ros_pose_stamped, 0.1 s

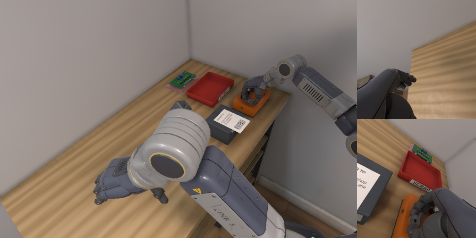R 336 -411 71, -1 0 -100, 81 -58 -1, 16, tips 16 32 124, 24 63 125, 6 62 125, -10 40 59, -21 40 54. L 553 155 276, 0 0 -100, -100 0 0, 96, tips 15 12 123, 21 -106 124, 4 -106 125, -13 -107 122, -28 -104 102. Base. Camera 375 325 697, 26 -66 -71, -96 -28 -9
right_pose: {position: {x: 0.3355, y: -0.4113, z: 0.0710}, orientation: {x: -0.889, y: -0.458, z: 0.004, w: 0.005}}
right_gripper: {position: 0.0162}
right_thumb: {thumb_x: 0.0163, thumb_y: 0.0317, thumb_z: 0.1239}
right_index: {index_x: 0.0238, index_y: 0.0635, index_z: 0.1252}
right_middle: {middle_x: 0.0060, middle_y: 0.0623, middle_z: 0.1252}
right_ring: {ring_x: -0.0096, ring_y: 0.0401, ring_z: 0.0590}
right_little: {little_x: -0.0212, little_y: 0.0400, little_z: 0.0537}
left_pose: {position: {x: 0.5532, y: 0.1546, z: 0.2764}, orientation: {x: 0.707, y: -0.707, z: -0.001, w: 0.001}}
left_gripper: {position: 0.0960}
left_thumb: {thumb_x: 0.0150, thumb_y: 0.0120, thumb_z: 0.1231}
left_index: {index_x: 0.0211, index_y: -0.1057, index_z: 0.1242}
left_middle: {middle_x: 0.0040, middle_y: -0.1062, middle_z: 0.1253}
left_ring: {ring_x: -0.0126, ring_y: -0.1069, ring_z: 0.1215}
left_little: {little_x: -0.0282, little_y: -0.1044, little_z: 0.1022}
base: {forward: 0.0000, left: 0.0000, turn_left: 0.000}

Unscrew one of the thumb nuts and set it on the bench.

right_pose: {position: {x: 0.3361, y: -0.4115, z: 0.0715}, orientation: {x: -0.782, y: -0.623, z: 0.001, w: 0.004}}
right_gripper: {position: 0.0017}
right_thumb: {thumb_x: 0.0148, thumb_y: 0.0432, thumb_z: 0.1199}
right_index: {index_x: 0.0228, index_y: 0.0570, index_z: 0.1232}
right_middle: {middle_x: 0.0060, middle_y: 0.0560, middle_z: 0.1223}
right_ring: {ring_x: -0.0096, ring_y: 0.0406, ring_z: 0.0577}
right_little: {little_x: -0.0212, little_y: 0.0409, little_z: 0.0517}
left_pose: {position: {x: 0.5531, y: 0.1545, z: 0.2764}, orientation: {x: 0.707, y: -0.707, z: 0.000, w: 0.000}}
base: {forward: -0.0002, left: 0.0000, turn_left: 0.000}
